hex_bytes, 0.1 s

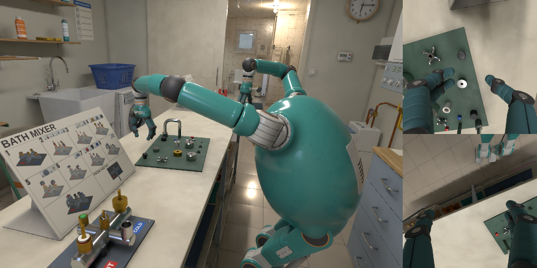R 250 300 1318, 0 100 1, -58 1 -82, 126, tips 0 -75 146, 12 74 147, -12 74 147. L -253 393 1087, 3 100 -1, -91 3 41, 56, tips 0 37 145, 12 -36 146, -12 -36 147. Base. Camera 501, 1 33 95, 100 -5 0

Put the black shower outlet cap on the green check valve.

80080080080080080000080080080080080080080080080077484784E8047F57C68D3800800800800800800800800800800800800
